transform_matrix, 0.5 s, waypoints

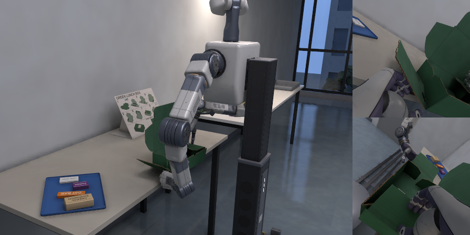R 288 -99 876, 1 4 -100, 0 100 4, 37, tips 21 20 124, 20 72 125, 4 72 125, -12 74 122, -27 77 109. L 219 184 808, 22 -92 -31, -97 -22 -5, 39, tips 15 -19 124, 20 -73 125, 4 -74 126, -12 -73 121, -27 -77 109. Base. Camera -540 1512 1509, 48 -84 -26, -87 -50 3
right matrix: -1.000 -0.001 0.012 0.288 0.000 0.999 0.041 -0.099 -0.012 0.041 -0.999 0.876; gripper: 0.037; thumb: 0.021 0.020 0.124; index: 0.020 0.072 0.125; middle: 0.004 0.072 0.125; ring: -0.012 0.074 0.122; little: -0.027 0.077 0.109
left matrix: 0.021 -0.974 0.225 0.219 -0.314 -0.220 -0.923 0.184 0.949 -0.051 -0.311 0.808; gripper: 0.039; thumb: 0.015 -0.019 0.124; index: 0.020 -0.073 0.125; middle: 0.004 -0.074 0.126; ring: -0.012 -0.073 0.121; little: -0.027 -0.077 0.109
base: 0.000 0.000 0.000

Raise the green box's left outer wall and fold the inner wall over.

right matrix: -1.000 -0.005 0.006 0.289 -0.005 0.999 0.053 -0.099 -0.006 0.053 -0.999 0.864; gripper: 0.038; thumb: 0.015 0.022 0.124; index: 0.020 0.073 0.125; middle: 0.004 0.074 0.126; ring: -0.012 0.075 0.122; little: -0.028 0.076 0.109
left matrix: -0.431 -0.896 0.108 0.238 -0.331 0.045 -0.943 0.170 0.840 -0.442 -0.316 0.836; index: 0.021 -0.074 0.125; middle: 0.004 -0.074 0.125; ring: -0.012 -0.075 0.122; little: -0.027 -0.076 0.109
